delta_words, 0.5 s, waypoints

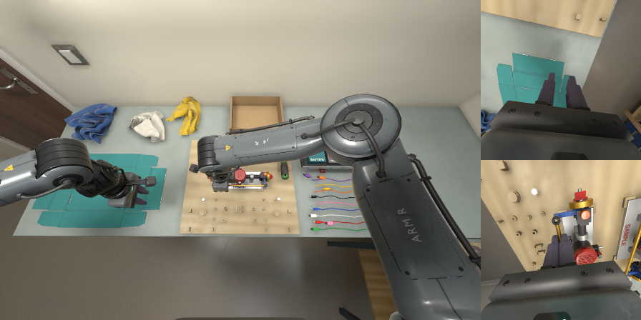R -64 665 190, 0 100 0, 1 0 100, 5. L -332 598 128, 0 100 0, -1 0 -100, 25. Base. Head 0 66. Camera 769, 0 91 41, 100 0 0

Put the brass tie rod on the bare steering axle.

R left 1 down 7 away 1 ccw 1 tipright 1 close 5 L right 0 B500500500
